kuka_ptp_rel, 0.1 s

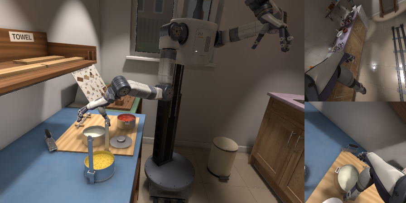R joints 9 5 75 100 -38 -78 46, 140 -687 119, -5 -7 -100, -57 -81 9, 96, tips 15 -22 118, 21 116 118, 4 116 120, -13 117 115, -28 114 95. L joints 107 13 -82 100 72 -96 84, 519 -46 517, 0 0 -100, -100 0 0, 96, tips 15 12 123, 21 -106 124, 4 -106 125, -13 -107 122, -28 -104 102. Torso joints 856. Base. Camera 852 -880 495, -76 55 -34, 56 82 8

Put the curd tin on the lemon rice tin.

R: PTP_REL {A1 -0.15, A2 -0.22, A3 0.17, A4 -0.41, A5 0.05, A6 0.61, A7 0.29}
